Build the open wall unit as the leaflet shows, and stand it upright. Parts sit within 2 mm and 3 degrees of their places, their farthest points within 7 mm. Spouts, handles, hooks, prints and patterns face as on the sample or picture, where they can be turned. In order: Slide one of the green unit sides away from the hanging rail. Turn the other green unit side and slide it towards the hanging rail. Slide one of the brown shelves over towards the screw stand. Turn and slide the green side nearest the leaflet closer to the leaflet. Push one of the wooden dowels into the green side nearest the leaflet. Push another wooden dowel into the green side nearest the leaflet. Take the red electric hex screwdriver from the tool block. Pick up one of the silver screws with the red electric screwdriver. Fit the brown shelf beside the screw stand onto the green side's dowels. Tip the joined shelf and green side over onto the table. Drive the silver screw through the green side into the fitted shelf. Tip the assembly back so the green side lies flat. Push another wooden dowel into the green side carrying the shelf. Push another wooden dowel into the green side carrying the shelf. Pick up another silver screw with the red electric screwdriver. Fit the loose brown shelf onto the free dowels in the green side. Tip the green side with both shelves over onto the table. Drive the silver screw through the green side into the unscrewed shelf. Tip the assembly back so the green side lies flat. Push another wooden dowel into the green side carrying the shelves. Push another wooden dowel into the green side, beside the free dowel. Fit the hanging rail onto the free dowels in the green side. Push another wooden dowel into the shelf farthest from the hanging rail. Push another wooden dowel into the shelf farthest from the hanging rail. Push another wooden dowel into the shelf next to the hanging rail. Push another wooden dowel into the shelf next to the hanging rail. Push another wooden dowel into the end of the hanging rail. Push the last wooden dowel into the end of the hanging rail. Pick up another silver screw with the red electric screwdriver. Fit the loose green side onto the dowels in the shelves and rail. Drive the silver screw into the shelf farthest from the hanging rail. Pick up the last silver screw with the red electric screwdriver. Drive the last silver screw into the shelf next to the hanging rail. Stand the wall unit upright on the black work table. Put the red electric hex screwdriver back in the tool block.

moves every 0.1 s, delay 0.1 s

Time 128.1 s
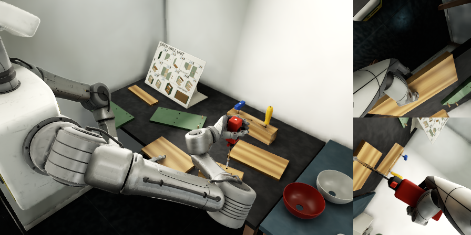C537 R568674464600509500500498600000t517539629i524558632m506548630r490554628e533643357 L483741483571501571501400501018t516468634i525433636m506433635r489433632e411658496

Rt490520494 Lt500497500i500506500m500505500r500506500
Rt490520493m500499499 Lt500497501i500501500m501500500r500506500
Rt490521493 Lt500501500i500502499m500501499r500501499
Rt490521493m500498499 Lt501487496i499509497m500505498r500504498
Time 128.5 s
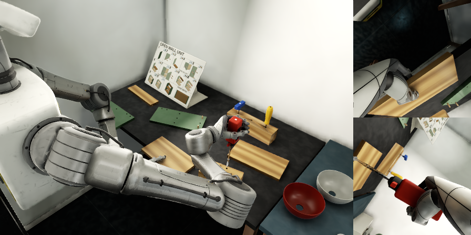C537 R568674464600509501500498600000t517539630i524558632m506548630r490554628e533643357 L483741483571501571501400501014t516466635i525436636m507435636r489437633e411658496

Rt490520493m500498499 Lt503474489i497517493m499509496r500506498
Rt490520493 Lt504465484i496522490m499512495r500506498
Rt490520493m500498498 Lt504466484r500507497
Rt490520493r500499500 L499498500500500499500t504466484i499522490
Rt490520493 L498499499t504466484
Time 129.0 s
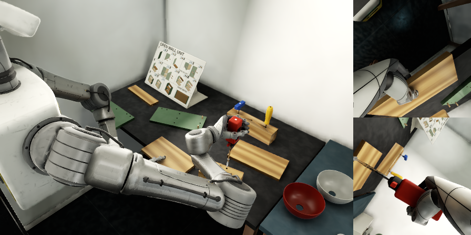C537 R568674464600509501500498600000t517539630i524558632m506548630r490554628e533643357 L483741483571501571501400500010t516464634i520438635m506437635r489437632e411658496

Rt490520493 L496499497t503466484
Rt490520493 L494499495500501499500t503466484i499522491
Rt490520493m500498498 L494499495t503466484e501500499
Rt490520493 L495498496501500499500t503466484i495521491e502500498
